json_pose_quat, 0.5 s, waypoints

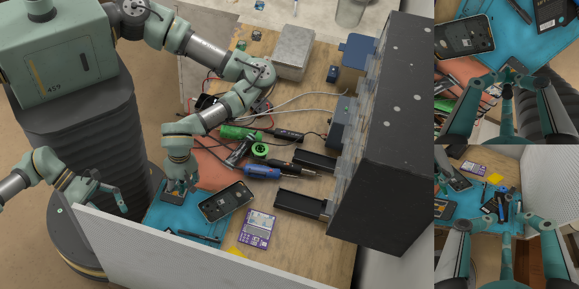R 411 -30 141, 71 50 -50, 49 -86 -15, 36, tips 0 -26 146, 23 13 147, -22 12 146. L 378 178 97, 0 1 -100, 41 -91 -1, 6, tips 0 14 146, 9 -5 146, -8 -3 146. Base. Camera 1015 -79 1259, -50 29 -82, 48 87 1
{"right": {"position": [0.411, -0.030, 0.141], "rotation": [0.190, -0.846, -0.188, -0.461], "gripper": 0.036, "thumb": [0.000, -0.026, 0.146], "index": [0.023, 0.013, 0.147], "middle": [-0.022, 0.012, 0.146]}, "left": {"position": [0.378, 0.178, 0.097], "rotation": [0.003, -0.978, -0.209, 0.001], "gripper": 0.006, "thumb": [0.000, 0.014, 0.146], "index": [0.009, -0.005, 0.146], "middle": [-0.008, -0.003, 0.146]}, "base": [0.000, 0.000, 0.000]}

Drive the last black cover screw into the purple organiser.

{"right": {"thumb": [0.000, -0.025, 0.146], "index": [0.022, 0.013, 0.146]}, "left": {"position": [0.380, 0.177, 0.095], "rotation": [0.003, -0.998, 0.059, 0.002], "gripper": 0.033, "thumb": [0.000, -0.017, 0.125], "index": [-0.018, 0.017, 0.120], "middle": [0.018, 0.018, 0.121]}}
